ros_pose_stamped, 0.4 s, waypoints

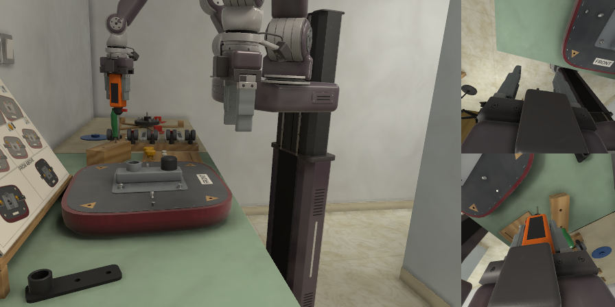R 440 -224 1062, 0 -1 -100, 81 -59 1, 46. L 298 407 1069, 0 0 -100, -14 -99 0, 68. Base. Camera 566 974 1156, -40 -89 -23, -91 40 4
right_pose: {position: {x: 0.4397, y: -0.2243, z: 1.0625}, orientation: {x: 0.892, y: 0.452, z: -0.002, w: 0.007}}
right_gripper: {position: 0.0462}
left_pose: {position: {x: 0.2980, y: 0.4071, z: 1.0686}, orientation: {x: 0.997, y: -0.071, z: -0.001, w: 0.002}}
left_gripper: {position: 0.0678}
base: {forward: 0.0000, left: 0.0000, turn_left: 0.000}

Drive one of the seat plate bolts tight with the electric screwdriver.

right_pose: {position: {x: 0.3766, y: -0.0961, z: 1.0551}, orientation: {x: 0.897, y: 0.442, z: -0.006, w: 0.006}}
right_gripper: {position: 0.0366}
left_pose: {position: {x: 0.2976, y: 0.4074, z: 1.0686}, orientation: {x: 0.997, y: -0.071, z: -0.001, w: 0.002}}
base: {forward: 0.0000, left: -0.0001, turn_left: 0.000}
